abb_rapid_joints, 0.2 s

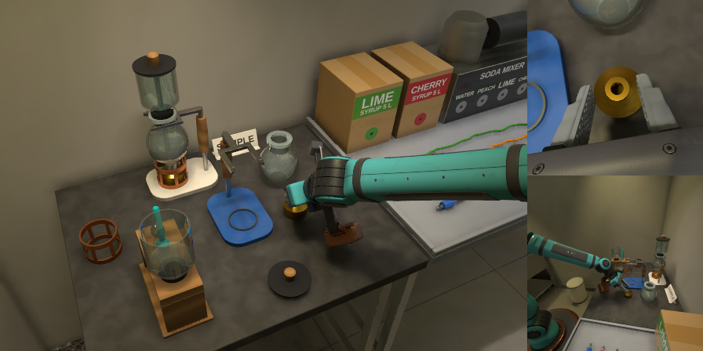R joints -7 -4 125 -45 29 -114, 690 5 66, 61 -27 -74, -40 -92 0, 42. Camera 201 623 811, 53 -54 -66, -71 -70 0
MoveAbsJ [-7.5,-4.4,125.2,-45.4,29.0,-114.2], vmax, fine, tool0;
g_MoveTo 42.0;

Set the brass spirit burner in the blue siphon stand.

MoveAbsJ [-7.0,-3.5,125.3,-46.4,28.1,-113.3], vmax, fine, tool0;
